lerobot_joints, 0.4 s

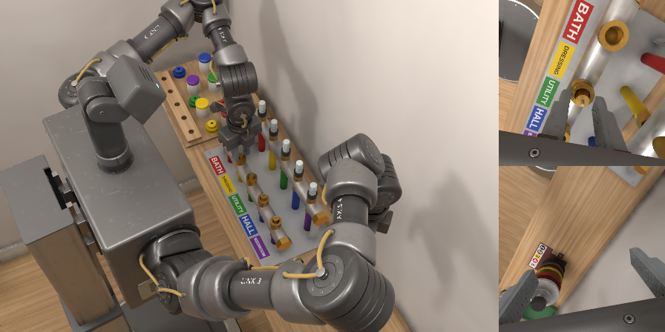R joints 154 43 -131 122 -75 41 -153, 405 -335 387, 0 0 -100, 76 65 0, 110. L joints 104 20 -111 128 -70 1 113, 400 143 131, 0 0 -100, 99 12 0, 27. Torso joints 736. Base. Camera -54 -722 1422, 28 51 -81, 87 -50 -1
{"right_j1.pos": 154.5, "right_j2.pos": 42.6, "right_j3.pos": -130.8, "right_j4.pos": 121.7, "right_j5.pos": -75.1, "right_j6.pos": 41.4, "right_j7.pos": -152.6, "right_grip.pos": 100, "left_j1.pos": 103.7, "left_j2.pos": 20.0, "left_j3.pos": -110.5, "left_j4.pos": 128.1, "left_j5.pos": -69.7, "left_j6.pos": 0.6, "left_j7.pos": 112.7, "left_grip.pos": 24, "t1.pos": 736.1, "forward.pos": 0.0, "left.pos": 0.0, "turn_left.pos": 0.0}

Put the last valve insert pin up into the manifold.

{"right_j1.pos": 154.4, "right_j2.pos": 42.3, "right_j3.pos": -130.6, "right_j4.pos": 121.6, "right_j5.pos": -75.1, "right_j6.pos": 41.5, "right_j7.pos": -152.3, "right_grip.pos": 100, "left_j1.pos": 106.6, "left_j2.pos": 26.7, "left_j3.pos": -109.9, "left_j4.pos": 128.8, "left_j5.pos": -70.6, "left_j6.pos": 3.8, "left_j7.pos": 109.5, "left_grip.pos": 24, "t1.pos": 736.1, "forward.pos": 0.0, "left.pos": 0.0, "turn_left.pos": 0.0}
